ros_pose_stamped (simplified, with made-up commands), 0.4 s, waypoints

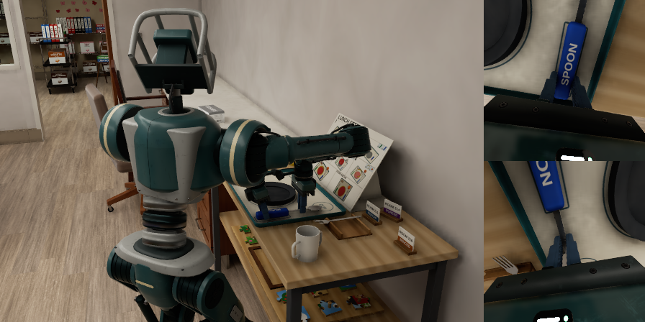R 448 -219 822, -1 1 -100, 72 69 0, 9. L 350 -117 822, 18 -18 -97, -72 -70 0, 27. Base. Camera -938 -749 1562, 82 46 -35, 49 -87 -1
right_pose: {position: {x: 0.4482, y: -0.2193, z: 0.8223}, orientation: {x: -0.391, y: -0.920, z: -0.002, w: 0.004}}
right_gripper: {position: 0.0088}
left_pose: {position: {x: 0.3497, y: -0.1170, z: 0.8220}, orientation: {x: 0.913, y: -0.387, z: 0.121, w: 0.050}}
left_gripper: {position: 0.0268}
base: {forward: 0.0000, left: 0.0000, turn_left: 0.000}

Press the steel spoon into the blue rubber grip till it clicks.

right_pose: {position: {x: 0.4218, y: -0.1944, z: 0.8225}, orientation: {x: -0.389, y: -0.921, z: -0.001, w: 0.005}}
right_gripper: {position: 0.0000}
left_pose: {position: {x: 0.3525, y: -0.1193, z: 0.8220}, orientation: {x: 0.913, y: -0.386, z: 0.121, w: 0.049}}
left_gripper: {position: 0.0000}
